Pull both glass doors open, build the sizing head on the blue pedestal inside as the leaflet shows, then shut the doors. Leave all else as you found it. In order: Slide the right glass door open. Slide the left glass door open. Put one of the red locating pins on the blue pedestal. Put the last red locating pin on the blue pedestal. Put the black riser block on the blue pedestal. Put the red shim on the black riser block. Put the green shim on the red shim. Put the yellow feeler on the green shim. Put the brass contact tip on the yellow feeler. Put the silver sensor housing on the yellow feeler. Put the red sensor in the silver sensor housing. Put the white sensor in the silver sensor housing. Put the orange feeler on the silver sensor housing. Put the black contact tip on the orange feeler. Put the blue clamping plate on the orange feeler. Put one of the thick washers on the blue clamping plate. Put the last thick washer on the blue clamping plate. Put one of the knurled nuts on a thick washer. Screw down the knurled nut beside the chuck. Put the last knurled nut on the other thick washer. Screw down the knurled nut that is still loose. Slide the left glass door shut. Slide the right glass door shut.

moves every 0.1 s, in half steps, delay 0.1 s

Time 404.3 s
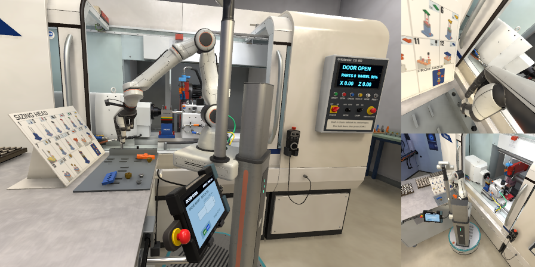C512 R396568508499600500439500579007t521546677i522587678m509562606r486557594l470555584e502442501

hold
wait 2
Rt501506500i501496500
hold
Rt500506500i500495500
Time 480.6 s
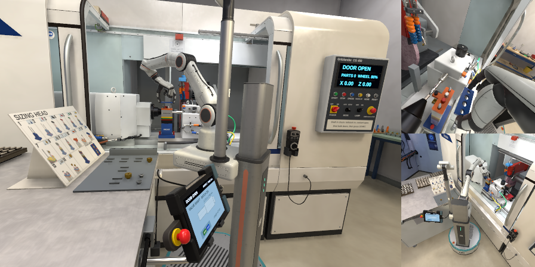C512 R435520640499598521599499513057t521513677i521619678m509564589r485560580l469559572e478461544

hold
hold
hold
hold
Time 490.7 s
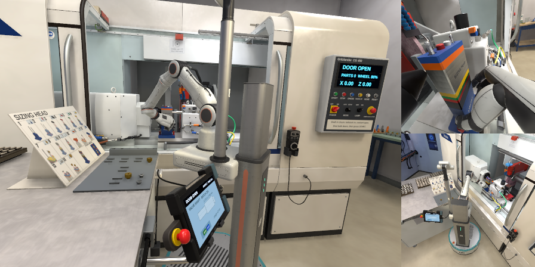C512 R433576653491571570599499513055t522513677i522618678m509561599r486557589l470556580e469470547

Rm500500496r500501496l500501497
hold
R501498502m500500496r500501496l500501497
R502496504m500501496l500501497
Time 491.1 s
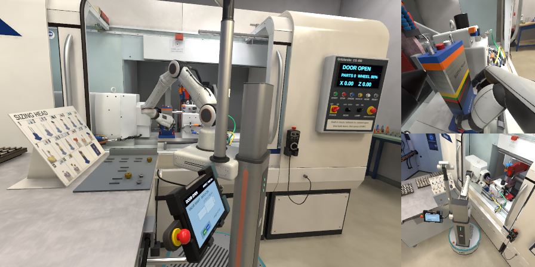C512 R433576653491571570599499513055t522514677i522618678m509562594r486558584l470558576e469470547

R503496505
R501496506m500502498r499502498l500501498
R500496509
R499494512
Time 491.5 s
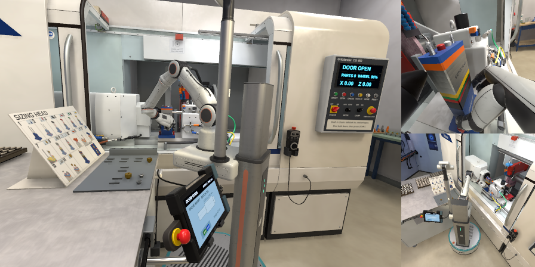C512 R433575653491571570599499513056t520514677i521618678m509563590r486559581l469559573e469470547

R500494513
R499494516
R500494518
R499494521
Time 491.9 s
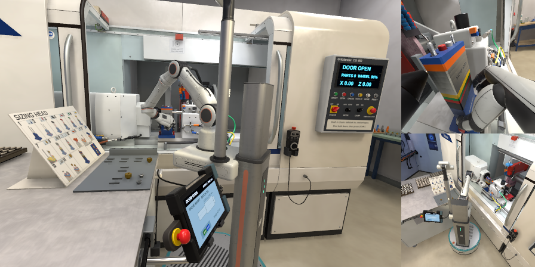C512 R433575654491571570599500513056t518514676i519618678m509564589r486560580l469559572e469470548

R498492523
R498492523
R497492521
R497492521504498498500
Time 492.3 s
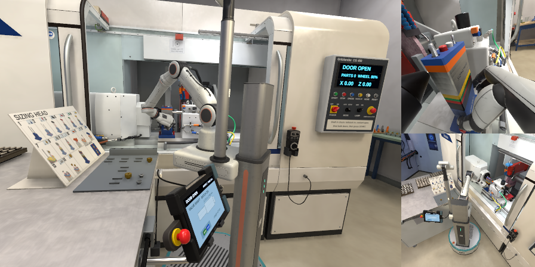C512 R433575655491571569599500513056t516514676i519618678m509564589r486560580l469559572e469470548

R499492521
R498490519
R497490517
hold
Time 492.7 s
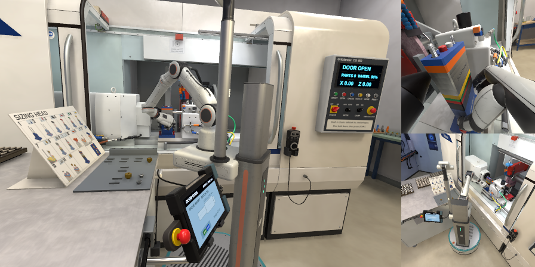C512 R433575657490571570599501514056t516514676i519618678m509564589r486560580l469559572e469470549

R498492510
R501494506
R499496503
R500498500
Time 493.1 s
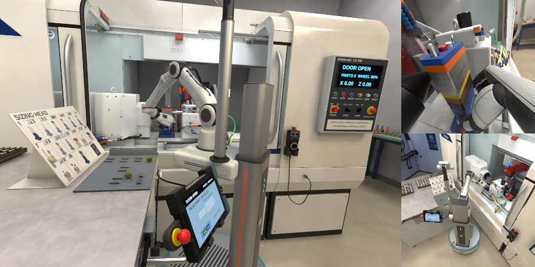C512 R433575657490571570599501514056t516514676i520618678m509564589r486560580l469559572e469471549

R502498499t505534496r500501499
R501500497
R501500497
hold
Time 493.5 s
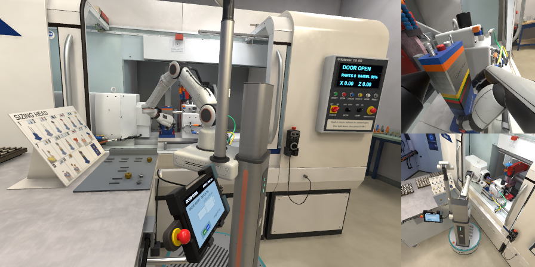C512 R433575656490570570599500514056t518514676i521618678m509564589r486560579l469559572e469470549

hold
Rt501517499i501482499
Rt499500500i500499500
Rt500499500i500501500
R501500497t500499500i500501500
Rt500498500i500501500
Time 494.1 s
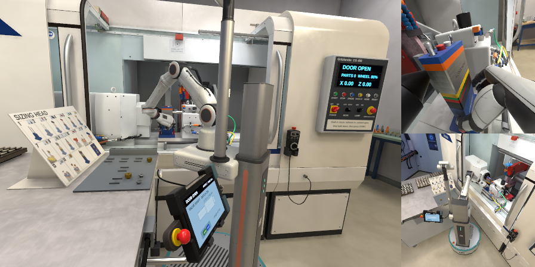C512 R433575656490570570599500514059t519512676i521621678m509564589r486561579l469559572e469471548

Rt500497500i500502500
Rt501491500i500508500m500499506r500498505l501498505
Rt502493500i500508500m500499508l500498504
Rt502496500i500504500m500500508r500498510l501497508
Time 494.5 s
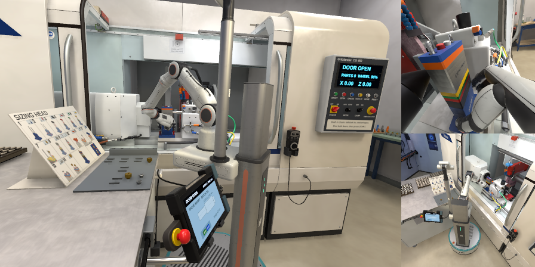C512 R433576656491570570599499514064t519508676i521625678m509563591r486560580l469559573e468471549

Rm500500508l501499504
R503496492i500499500m500499507r500500505
R504492480m500499506r500500503l500500502
R508486458r500500503
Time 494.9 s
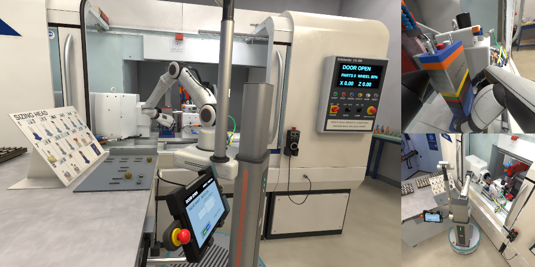C512 R433576656491570570599499514070t521504676i521629678m509562602r486558590l470556580e468471548

R511482432l500500502
R511478419t500501500r500499502l501500502
R511478419l501500502
R511482428l501500502
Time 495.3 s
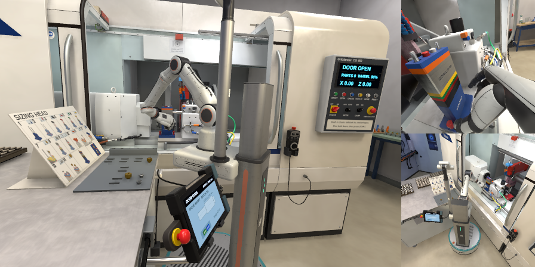C512 R435572643490570571599500514070t521504676i521629678m509562605r486558593l469556582e471464541

R510486439l500499502
R508490458
R504494480
hold
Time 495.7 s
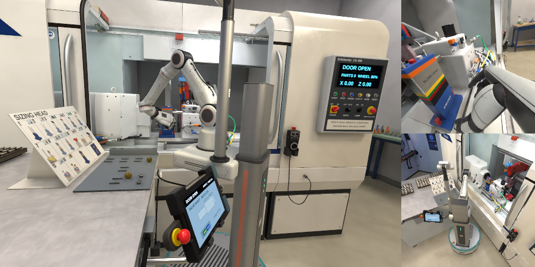C512 R436569630490570571599499514069t521505676i521629678m509562605r486557594l470555585e474458534

hold
hold
hold
hold
Rt500498500i500503500
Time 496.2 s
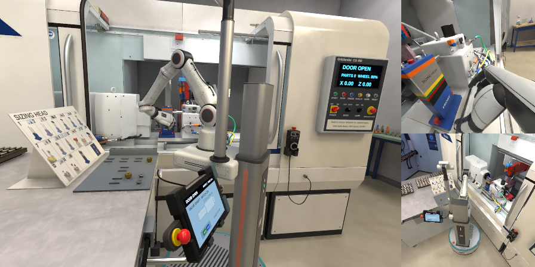C512 R436569630491570571599499514069t521505676i521629678m509562605r486557594l469555585e474458534

Rt500492501i500509500
Rt500485500i500516499
Rt500484499i500512499
Rt500488498i500509498
hold
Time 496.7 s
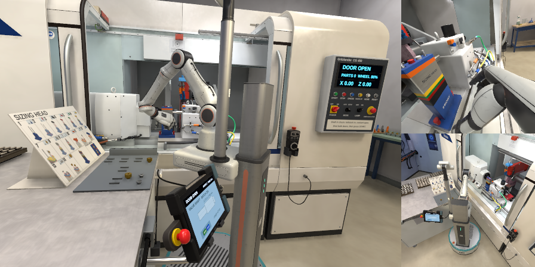C512 R436569630491570570599499514092t521490677i521645677m509562605r486557594l469555585e474458534

hold
hold
R504498471497498499500t500503501i500497501
R506496441493494499500t500508502i500492502
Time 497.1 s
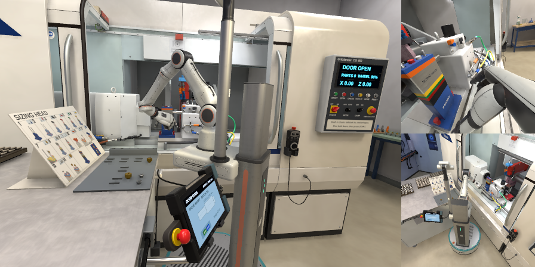C512 R436569630491570570599499514100t521484675i521648676m509562605r486557594l469555585e474458534

R506494414490490498500t500511501i500489501
R507496396487488497500t500512500i500489500
R507496383487488497500t500510500i500489500
R508496373485486496500t500511500i500487500
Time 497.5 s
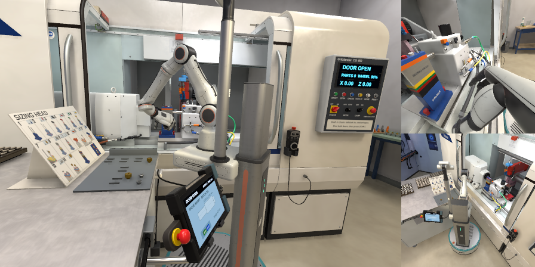C512 R437568612487575565598499520081t521496677i521636678m509562605r486557594l469555585e479452525

R507496371484486495500t500513500i500487500
R507498369484486495500t500511500i500488500
R507498369484486495500t500511500i500488496
R509498370481486494500t501510499i500488489
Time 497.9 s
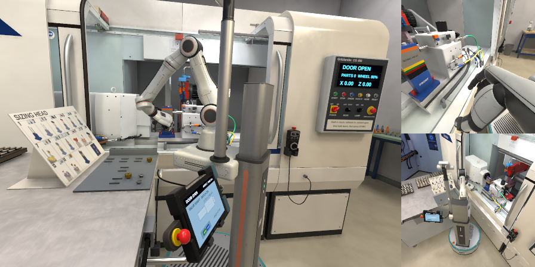C512 R438568584483581556595498531058t521511677i521619678m509562605r486557594l469555585e488446513

R507498371481486494500t500509495i501488482
R505498370483486493500t500509489i502489484
R506498368483486493500t501509483i502490490
R507498369483484493500t500504491i501497497
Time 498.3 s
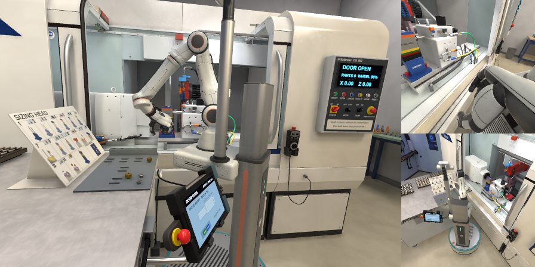C512 R440568556482587546591497541036t522524671i523601660m509562605r486557594l469555585e497443505

R507498369482484491500t501505489i500497499
R505498370482486491500t501504494
R504496373482486491500t501504495i500498500
R504498373482486491500t500503499
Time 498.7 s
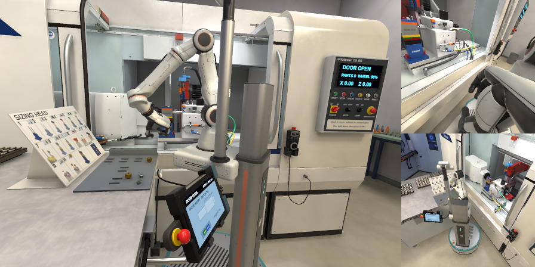C512 R441567526483592535586497551026t523532656i524596656m509562605r486557594l469555585e501442500

R504498369484484490500t500503499
R504498369484484490500t501503500
R503498371484486490500t501503499i501498499l501500499
R503496371484486490500t501504499i501496499m500500497r500501497l501501497
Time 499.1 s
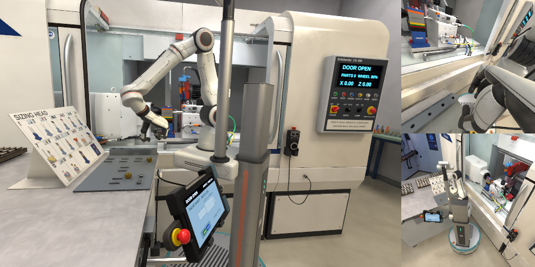C512 R442567498486596525579496561022t523536655i524596656m509562605r486557594l469555585e499443494

R503498371485486487500t500501500i500501500m499500500r499500500l501500500
R504498369485484487500i499502501m500500501r500500501l500500501
R504498369486484489500m500500502
R504498373486486489500
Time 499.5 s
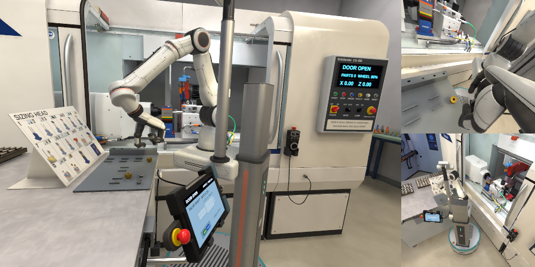C512 R443567469492598516572495569019t524538654i524595656m509562605r486557593l470555584e494446485

R503500371486486489500
R502506374486486489500
R504524386488488490500
R506542403490492494500
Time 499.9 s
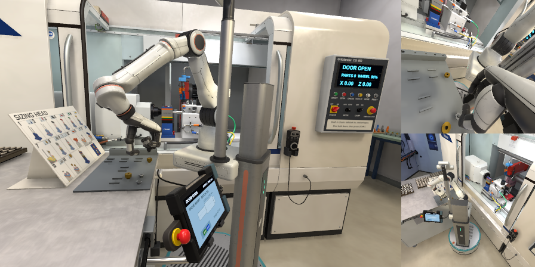C512 R444567441499600508564494577020t524538655i524596657m509562605r486557594l470555585e488452472

R506552426492496497500
R505550451495498498500
R504540471
R503530483
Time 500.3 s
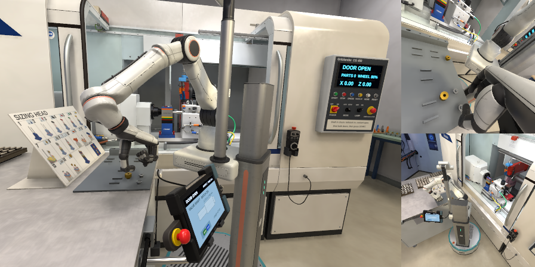C512 R446577424503600506561494579020t524537655i524596657m509562605r486557594l470555585e483461460

R501514493
R501504497
hold
hold
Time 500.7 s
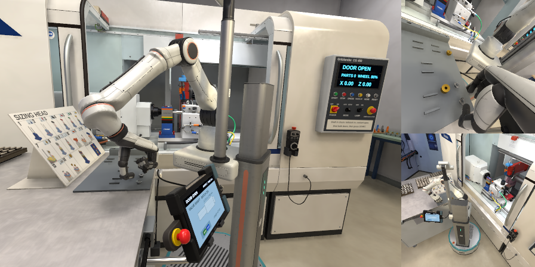C512 R446581422503600504561495579020t524537655i524596657m509562605r486557594l470555585e482463458

hold
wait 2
R498500505
hold
hold
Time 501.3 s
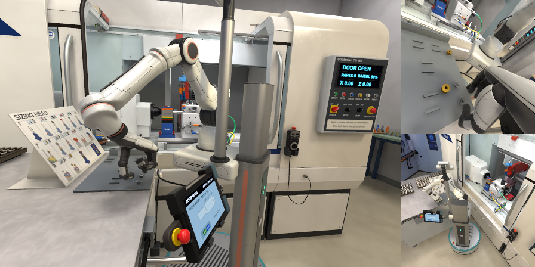C512 R446582422503600504561495579020t524537655i524596657m509562605r486557594l470555585e482463458

hold
R503510505
R504522507
R504532507498500501500
